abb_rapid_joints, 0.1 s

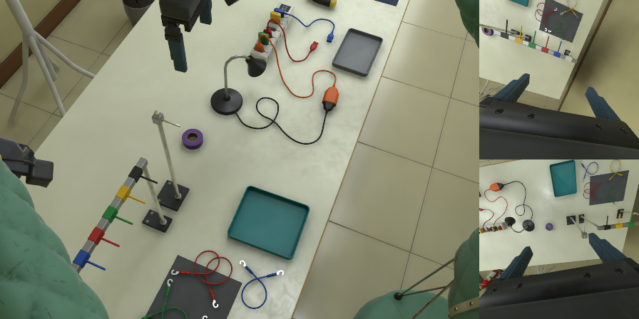R joints 132 32 -109 86 -56 98 -130, 785 -144 497, 0 0 -100, 1 100 0, 110. L joints 128 30 -114 67 -59 100 -146, 901 239 490, -1 0 -100, -1 100 0, 110. Torso joints 563. Camera 527 398 1079, 16 -49 -86, -95 -31 0
T_ROB_R: MoveAbsJ [132.0,32.3,-108.7,85.8,-56.0,97.8,-129.6], vmax, fine, tool0;
T_ROB_R: g_MoveTo 110.0;
T_ROB_L: MoveAbsJ [128.2,29.7,-113.8,67.3,-59.0,99.8,-146.3], vmax, fine, tool0;
T_ROB_L: g_MoveTo 110.0;
Set_torso [563.0];

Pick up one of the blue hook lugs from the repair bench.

T_ROB_R: MoveAbsJ [131.5,32.9,-108.1,86.0,-54.4,96.8,-127.8], vmax, fine, tool0;
T_ROB_L: MoveAbsJ [128.0,31.8,-113.6,73.5,-57.7,98.5,-140.5], vmax, fine, tool0;
